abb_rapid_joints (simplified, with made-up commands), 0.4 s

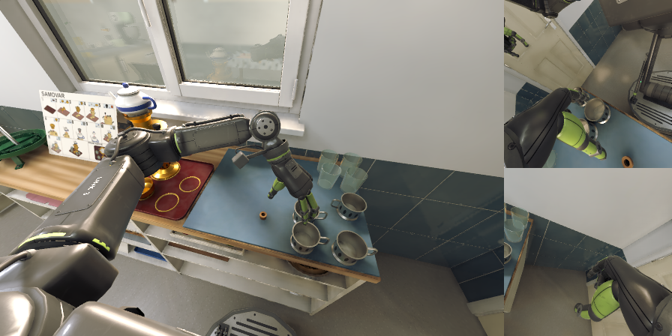R joints 125 93 -84 124 79 -105 52, 341 -442 302, -1 -1 -100, 88 -48 0, 38, tips 15 10 124, 15 84 125, 6 43 74, -10 40 66, -22 39 60. L joints 84 27 -79 98 113 -74 -48, 386 -8 151, 0 0 -100, 45 89 0, 96, tips 15 10 124, 24 -103 125, 6 -104 125, -10 -40 66, -22 -39 59. Torso joints 328. Base. Head 14 43. Camera 102 19 542, 71 18 -68, 25 -97 0
T_ROB_R: MoveAbsJ [124.5,92.6,-84.3,124.0,78.7,-104.7,52.3], v10, fine, tool0;
T_ROB_R: g_MoveTo 37.9;
T_ROB_R: Set_thumb [15.5,10.4,124.0];
T_ROB_R: Set_index [15.2,83.5,125.2];
T_ROB_R: Set_middle [6.3,43.2,74.4];
T_ROB_R: Set_ring [-9.9,40.4,66.1];
T_ROB_R: Set_little [-21.6,39.3,59.8];
T_ROB_L: MoveAbsJ [84.4,26.9,-78.8,98.1,113.4,-73.7,-48.0], v10, fine, tool0;
T_ROB_L: g_MoveTo 96.0;
T_ROB_L: Set_thumb [15.3,9.6,123.9];
T_ROB_L: Set_index [24.2,-103.3,124.9];
T_ROB_L: Set_middle [6.2,-103.7,125.4];
T_ROB_L: Set_ring [-9.8,-40.0,66.2];
T_ROB_L: Set_little [-21.6,-39.0,59.4];
Set_torso [328.2];
Set_base [0.0,0.0,0.0];
Set_head [14.3,42.9];

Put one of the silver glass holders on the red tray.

T_ROB_R: MoveAbsJ [124.6,92.4,-84.3,124.1,78.8,-104.9,52.6], v10, fine, tool0;
T_ROB_R: g_MoveTo 38.1;
T_ROB_R: Set_thumb [15.4,10.5,124.0];
T_ROB_R: Set_index [15.4,83.2,125.2];
T_ROB_R: Set_middle [6.4,43.2,74.6];
T_ROB_R: Set_ring [-9.9,40.5,65.6];
T_ROB_R: Set_little [-21.4,39.3,59.9];
T_ROB_L: MoveAbsJ [79.3,14.7,-81.8,91.5,109.3,-72.9,-54.9], v300, fine, tool0;
T_ROB_L: g_MoveTo 95.6;
T_ROB_L: Set_thumb [15.4,9.7,124.0];
T_ROB_L: Set_index [24.1,-103.8,125.6];
T_ROB_L: Set_middle [6.2,-103.9,125.3];
T_ROB_L: Set_ring [-9.9,-40.0,65.6];
T_ROB_L: Set_little [-21.4,-38.9,59.4];
Set_base [0.0,0.1,0.0];
Set_head [14.2,42.9];
